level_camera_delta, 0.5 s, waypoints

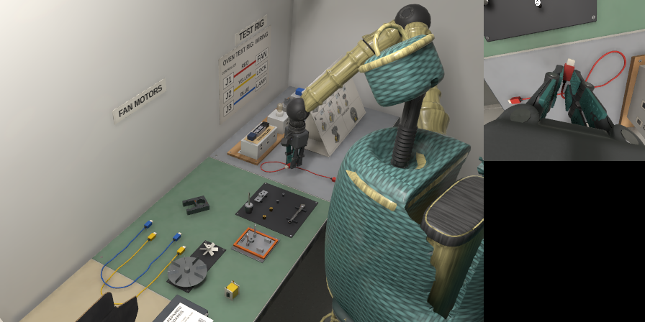R 211 1195 1638, 0 100 0, -54 0 84, 15. Base. Camera 1276, 0 59 81, 100 -1 0

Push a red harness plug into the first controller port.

R476504538500571500486 B500500500
